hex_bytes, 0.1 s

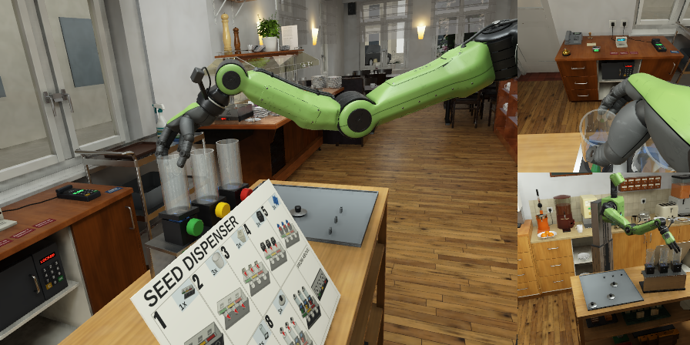R -208 204 773, -31 85 -43, -75 7 66, 51, tips 16 11 125, 24 77 125, 7 78 125, -10 42 56. Base. Camera 519, -2 30 95, 100 8 0

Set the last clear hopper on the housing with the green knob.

8027F58018008008009E1800800800800800800800800800800800800800800800
